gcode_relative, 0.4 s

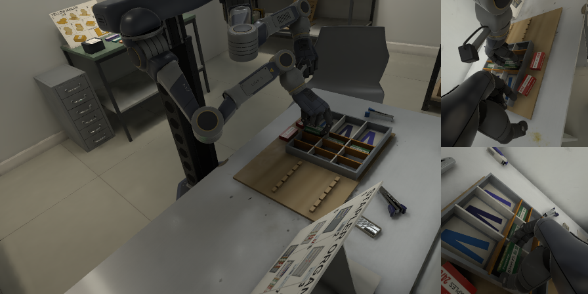R 502 60 809, 0 0 -100, 100 -1 0, 51, tips 15 12 124, 23 78 125, 6 78 125, -10 43 56, -22 42 51. L 359 202 882, 0 0 -100, -70 71 0, 24, tips 15 -20 124, 15 -75 126, 6 -43 75, -10 -40 66, -21 -39 60. Base. Camera 894 -675 1397, -61 50 -61, 72 68 -16

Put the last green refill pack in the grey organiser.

T1 G91 G1 X-0.5 Y-0.1 Z-4.3 A0.0 B0.0 C0.0 S50.5
T1 M100 (thumb) -1.2 -12.9 1.5
T1 M100 (index) 0.6 7.4 0.6
T1 M100 (middle) 0.5 7.4 1.6
T2 G91 G1 X0.0 Y0.0 Z0.0 A0.0 B0.0 C0.0 S23.7
